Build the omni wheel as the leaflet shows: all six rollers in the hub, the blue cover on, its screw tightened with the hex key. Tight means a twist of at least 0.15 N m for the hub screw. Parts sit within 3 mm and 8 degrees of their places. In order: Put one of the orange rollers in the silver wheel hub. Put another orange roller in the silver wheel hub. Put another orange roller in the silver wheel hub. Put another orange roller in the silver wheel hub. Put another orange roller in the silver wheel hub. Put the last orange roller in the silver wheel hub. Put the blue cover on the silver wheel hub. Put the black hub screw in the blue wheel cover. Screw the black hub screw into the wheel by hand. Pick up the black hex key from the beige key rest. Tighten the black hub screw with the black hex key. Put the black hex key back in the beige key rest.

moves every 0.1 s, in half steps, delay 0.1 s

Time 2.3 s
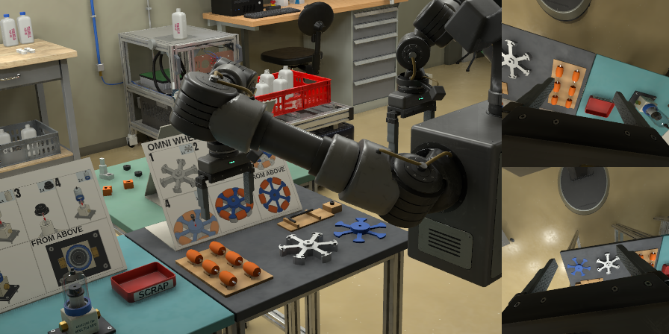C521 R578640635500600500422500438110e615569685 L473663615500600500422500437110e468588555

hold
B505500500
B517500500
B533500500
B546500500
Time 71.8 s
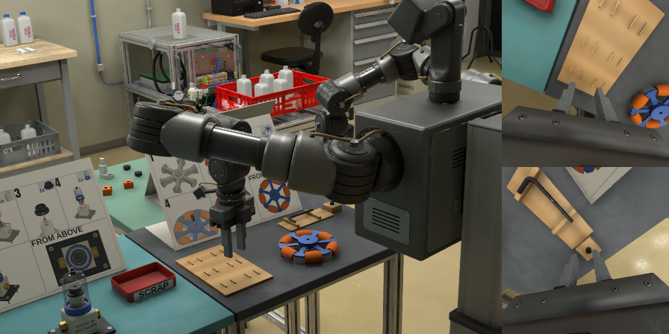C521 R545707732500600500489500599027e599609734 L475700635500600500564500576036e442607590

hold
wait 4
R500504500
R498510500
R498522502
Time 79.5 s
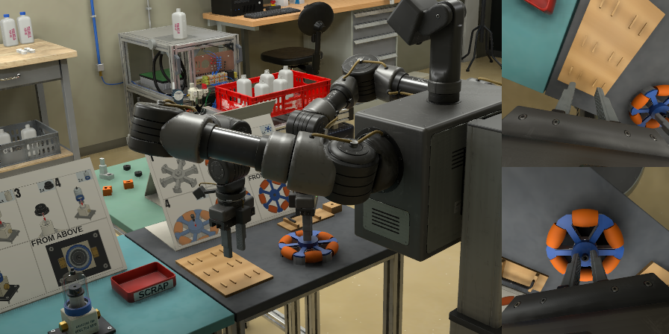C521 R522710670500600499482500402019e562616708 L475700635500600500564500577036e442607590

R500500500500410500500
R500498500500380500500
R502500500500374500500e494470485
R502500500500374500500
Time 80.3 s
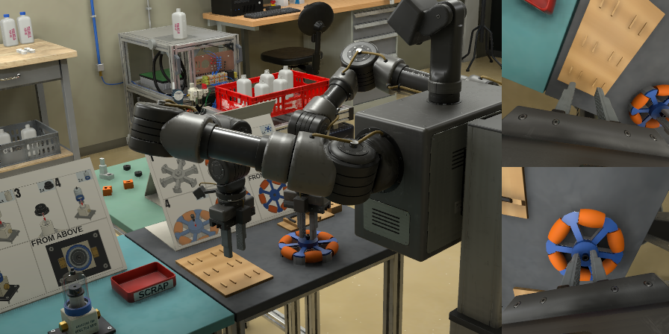C521 R522710670500600500590500457019e561607704 L475700635500600500564500576036e442607590

R500500500500372500500
R500500500500372500500
R500500500500374500500e499490494
R500498500500374500500e502498502
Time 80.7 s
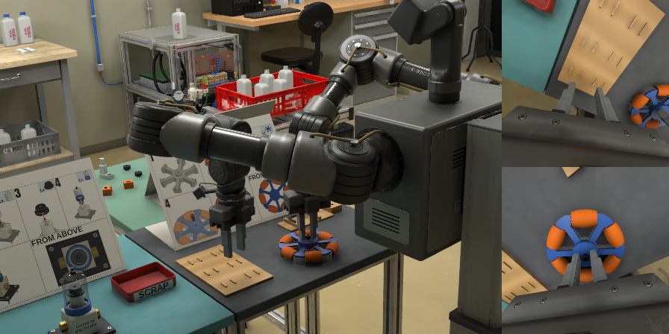C521 R522710670500600500592499539019e559602701 L475700635500600500564500576036e442607590

R502498500500374500500e502502504
R500500500500374500500e503502506
R500500500500372500500
R500500500500372500500e500496498
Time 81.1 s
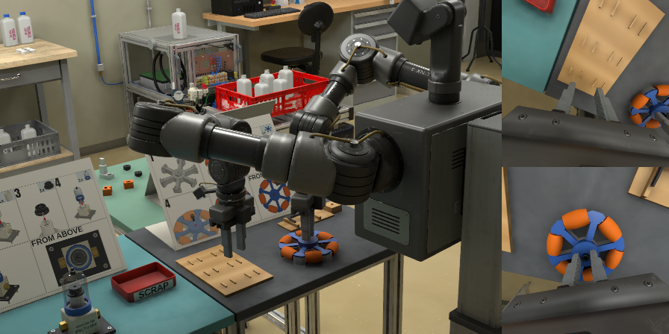C521 R522710670500600500533500594019e560601701 L475700635500600500564500576036e442607590

R500500500500374500500e502500504
R500500500498376500500
R500500500500376500500e503504506
R500500500500374500500
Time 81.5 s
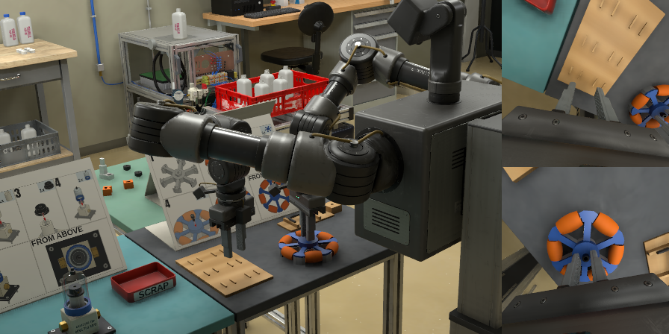C521 R521710670500600500452500588019e560601701 L475700635500600500564500576036e442607590

R502500498500374500500e500504502
R500498502500374500500
R500500500500374500500e500504502
R500500500500374500500
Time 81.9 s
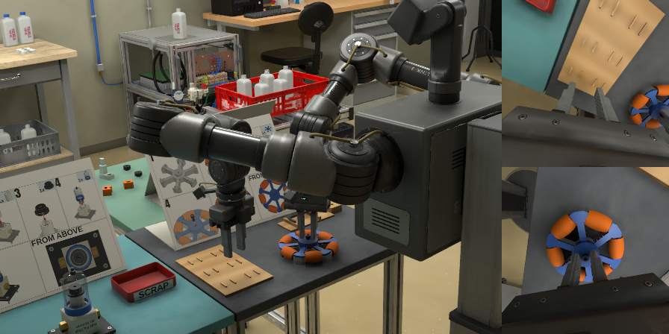C521 R522710670500600500403500523019e560601701 L475700635500600500564500576036e442607590

R500500498500380500500
R500500500500420500500
hold
hold
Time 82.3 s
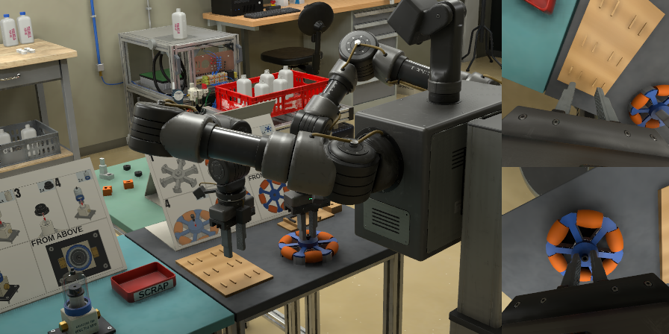C521 R521710670500600500413500451019e559599699 L475700635500600500564500576036e442607590

R500498502500500500500
hold
hold
hold
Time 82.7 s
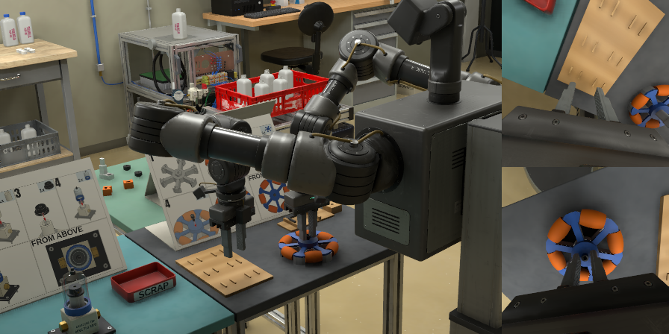C521 R521710670500600500414500448019e559599699 L475700635500600500564500576036e442607590

hold
R502498502500500500481
hold
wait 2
R500498502500508500500
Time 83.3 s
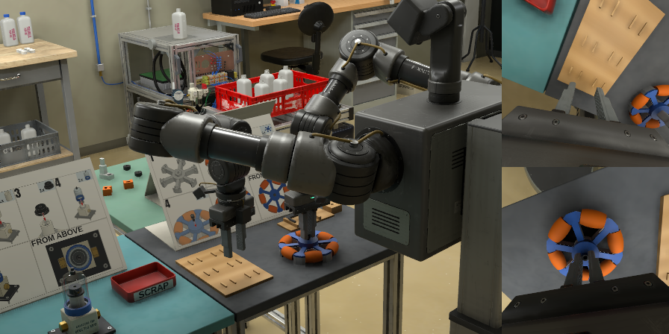C521 R522709671500600500414500448012e559599699 L475700635500600500564500576036e442607590

R500498500500546500500
R500498500500590500500
R500500500500618500500
R500500500500626500500
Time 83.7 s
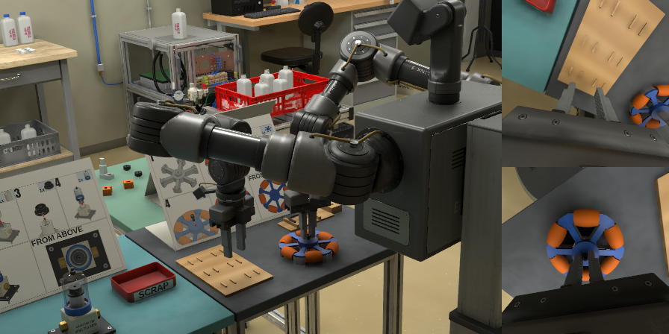C521 R522709671500600500404500473012e560600701 L475700635500600500564500576036e442607590

R500500500500626500500
R500500500500626500500
R500500500500626500500
R500500500500626500500
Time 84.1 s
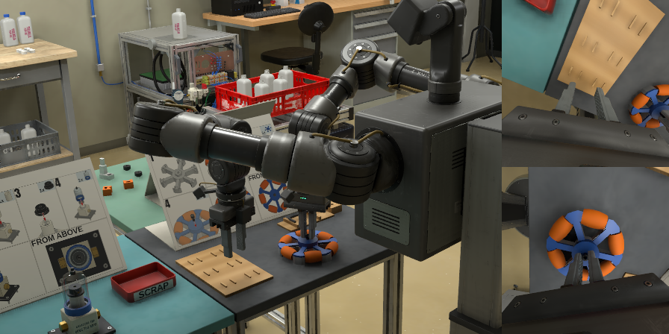C521 R522709671500600500416500554012e561606704 L475700635500600500564500576036e442607590

R500500500500626500500
R500500500500628500500
R500500498500626500500
R500500498500626500500e503520508
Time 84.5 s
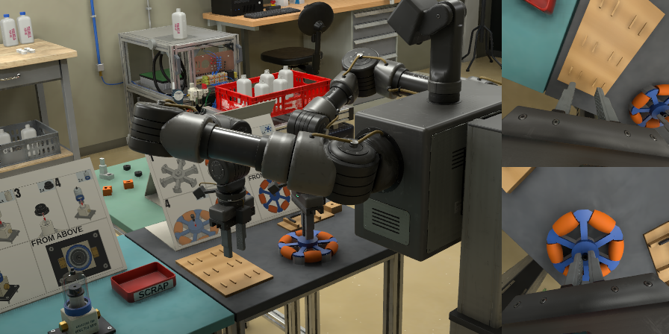C521 R522709671500600500483500599012e562612707 L475700635500600500564500576036e442607590

R500500500500626500500e500508502
R502500500500626500500e500500500
R502500500500626500500e502500504
R502500500500626500500e500494498
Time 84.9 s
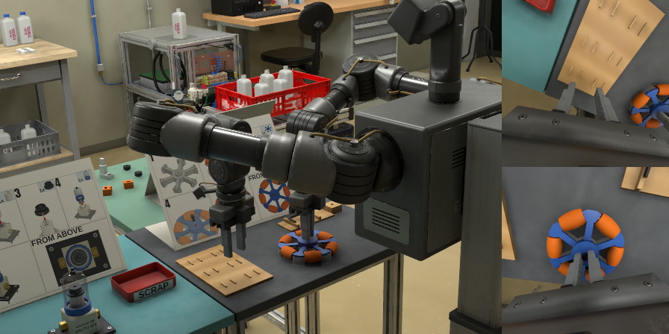C521 R522709671500600500562500578012e562615708 L475700635500600500564500576036e442607590

R502500500500626500500
R502500500500626500500e500500500
R502500500500626500500e500500500
R502500500500624500500e500500500
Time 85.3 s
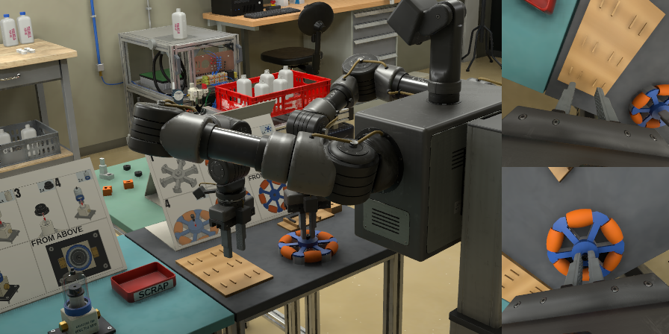C521 R522710671500600500600500506012e562615708 L475700635500600500564500577036e442607590

R502500500500626500500e500498500
R502500500500626500500
R502500500500626500500e500496500
R502500500498626500500e500496498
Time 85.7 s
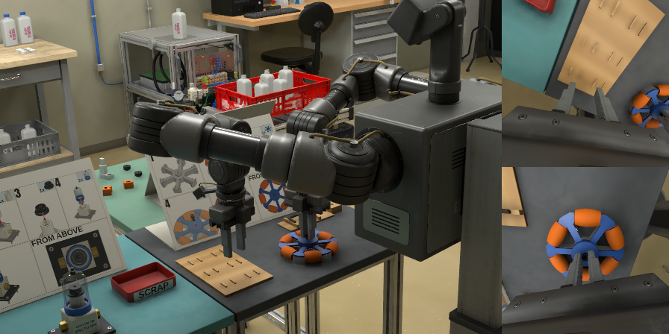C521 R522710671500600500572500430012e562615708 L475700635500600500564500577036e442607590

R502500500500626500500
R502500500500620500500
R500500500498580500500
R500500500498538500515
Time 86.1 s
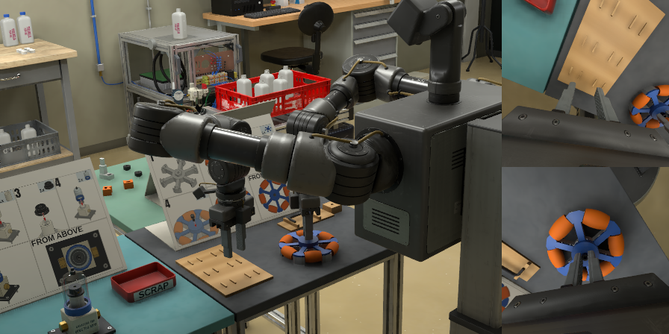C521 R522710671500600500498500400012e563616709 L475700635500600500564500576036e442607590

R500500500500508500507
hold
hold
R500500500500492500500
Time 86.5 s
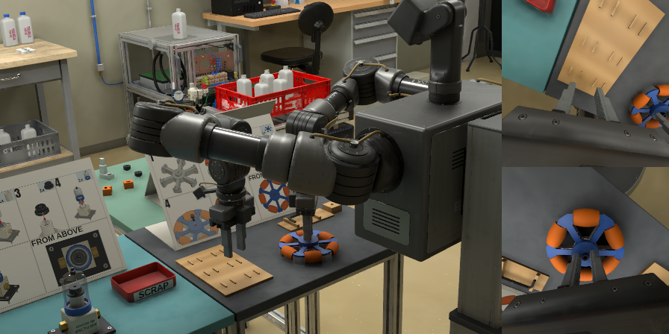C521 R522710671500600500482500402019e563618709 L475700635500600500564500576036e442607590

R502498500500454500500
R502498500500410500500e497474492
R500500498500380500500
R500500500500374500500
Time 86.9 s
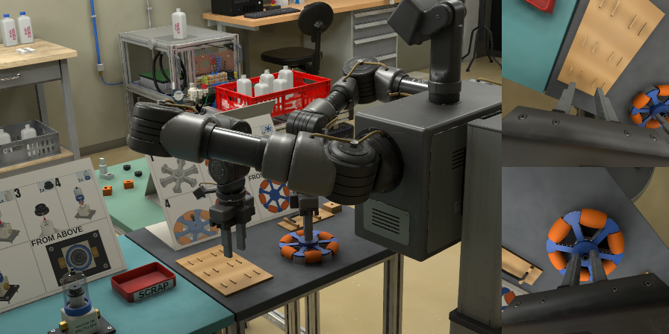C521 R522710671500600500509500400019e563616709 L475700635500600500564500576036e442607590

R500500500500374500500
R500498500500374500500e497472490
R500500500500374500500
R500498500500372500500e494466483
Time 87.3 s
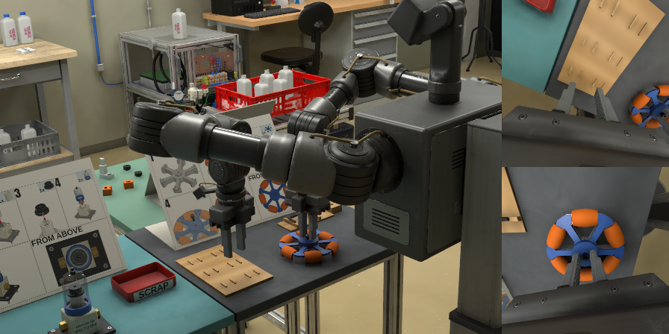C521 R522710671500600500580500440019e562611707 L475700635500600500564500576036e442607590

R500500500500374500500
R500498500500372500500
R500500500500374500500
R502500500500372500500e494470481
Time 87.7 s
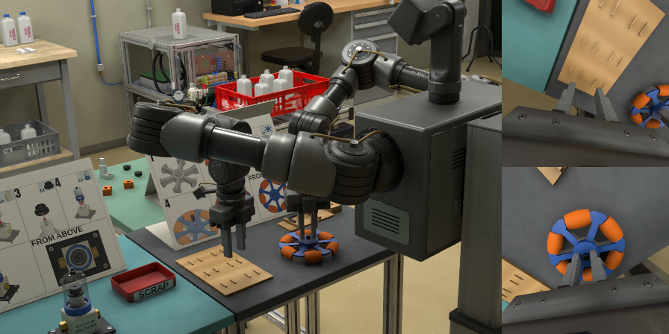C521 R522710671500600500598500519019e561605704 L475700635500600500564500576036e442607590

R500500500500374500500
R500498500500374500500e499488494
R500500500500376500500
R500500500500374500500e503504506
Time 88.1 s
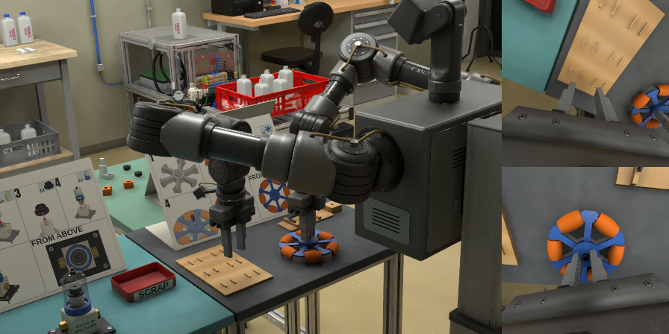C521 R522710671500600500551500586019e560601701 L475700635500600500564500576036e442607590

R500500502500374500500
R500500498500374500500e503504506
R500500500500374500500
R502500498500374500500e503504506
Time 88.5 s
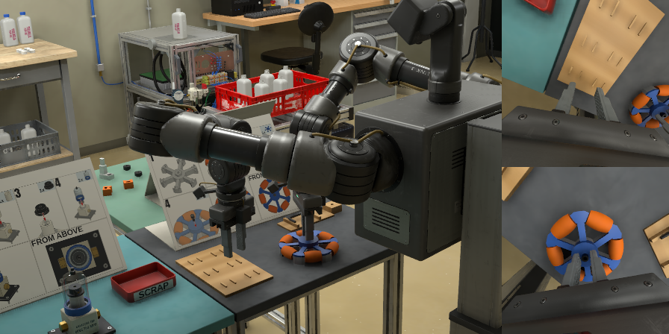C521 R522710671500600500471500596019e560601701 L475700635500600500564500576036e442607590

R500498502500374500500
R502500500500372500500e503504506
R500500502500374500500
R500500498500374500500e503508508
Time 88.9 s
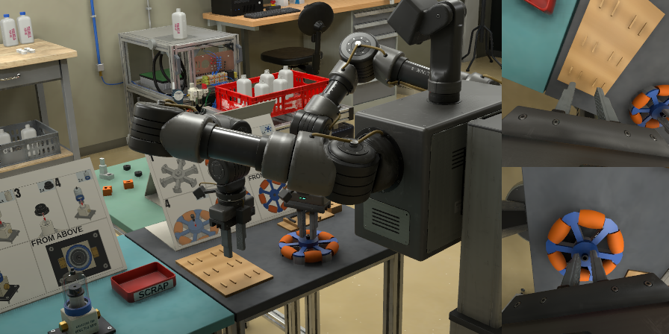C521 R522710671500600500410500543019e560601701 L475700635500600500564500576036e442607590

R500498500500374500500
R500500498500382500500
R500500502500420500500
hold
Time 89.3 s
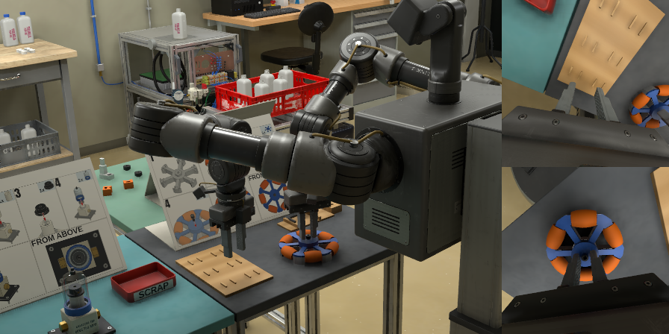C521 R522710671500600500407500463019e560600700 L475700635500600500564500576036e442607590

R500498502500492500500
hold
R500500500
hold
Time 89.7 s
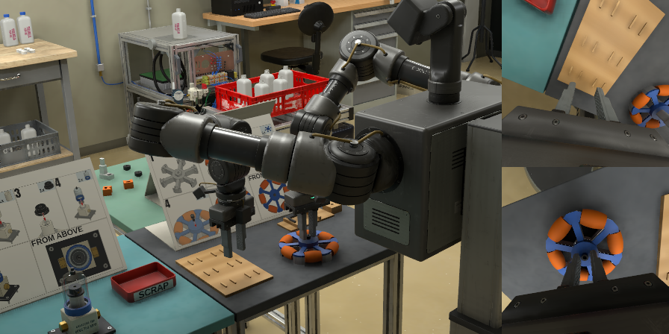C521 R522709671500600500414500448019e560599700 L475700635500600500564500576036e442607590

hold
hold
R502500500
R504502499500500500481
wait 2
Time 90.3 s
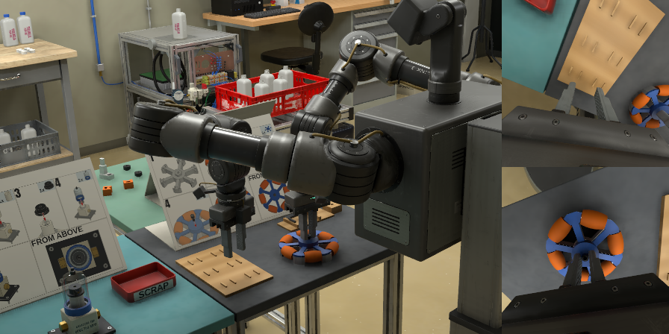C521 R522710671500600500414500448012e560599700 L475700635500600500564500576036e442607590

hold
R502500500500508500500
R502500500500546500500
R502500500500590500500
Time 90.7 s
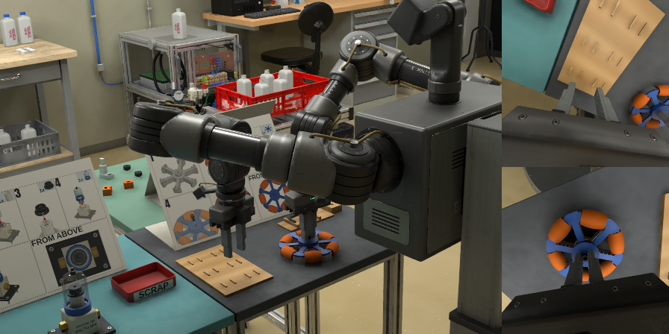C521 R522710671500600500412500452011e560599700 L475700635500600500564500576036e442607590

R500500500500618500500
R500500500498626500500
R500500500498626500500
R500500500500626500500
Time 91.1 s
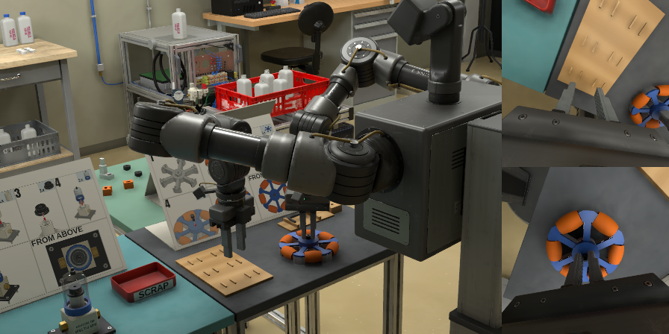C521 R522710671500600500403500525011e561604703 L475700635500600500564500576036e442607590

R500500498500626500500
R500500498500626500500
R500500498500628500500e504526512
R500500498500626500500
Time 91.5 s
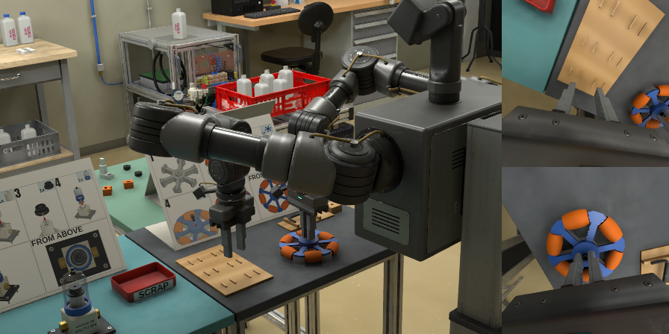C521 R522710671500600500454500589011e562610706 L475700635500600500564500576036e442607590

R500500498500624500500
R500500498500626500500
R500500498500626500500e503510506
R500500500500628500500e502500504
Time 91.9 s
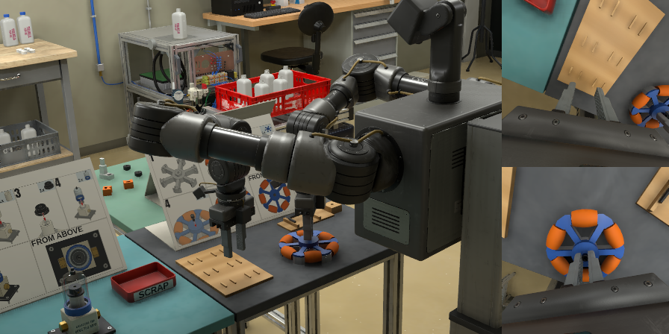C521 R522710671500600500534500594011e562615708 L475700635500600500564500576036e442607590

R500500500500626500500e500500500
R500500500500626500500e500496500
R500500500500626500500
R500500498500626500500e500498500
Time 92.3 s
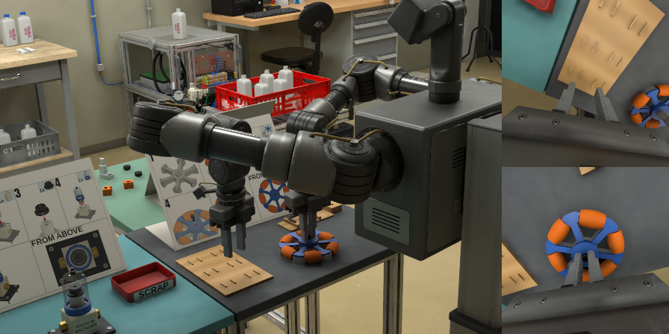C521 R522710671500600500593500537011e562616708 L475700635500600500564500576036e442607590

R500500500500626500500e500496498
R500500498500626500500e500498500
R500500500500626500500e500500500
R500500500500626500500e500502500
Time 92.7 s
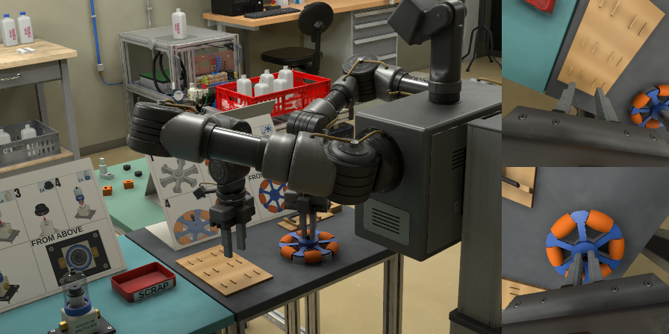C521 R522710671500600500590500456011e562615708 L475700635500600500564500576036e442607590

R500500500500626500500e500496498
R500500500500626500500e500502500
R500500500500626500500
R500500500500620500500e503518506
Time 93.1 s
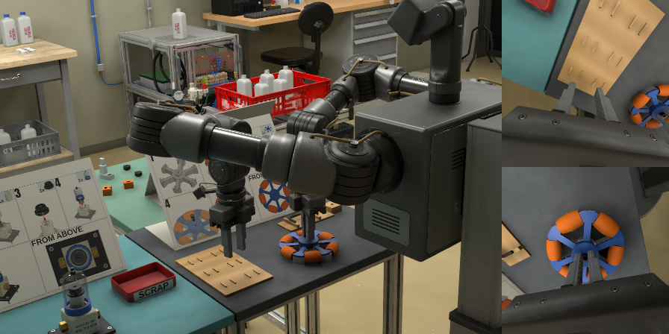C521 R522710671500600500528500404011e562615708 L475700635500600500564500577036e442607590

R500500500500580500500
R500500500500534500515
R500500500500508500508
hold
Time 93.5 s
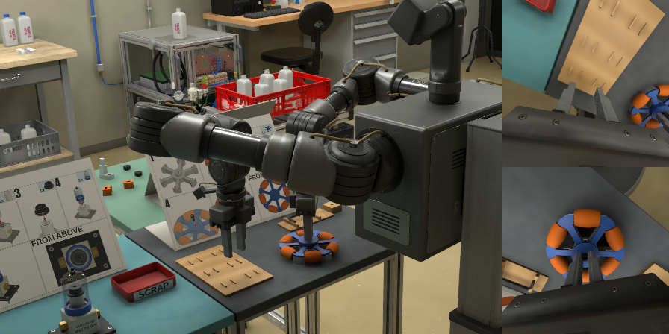C521 R522710671500600500482500402011e563618709 L475700635500600500564500576036e442607590

hold
R502500500500492500500
R502500500500452500500
R500500500500408500500
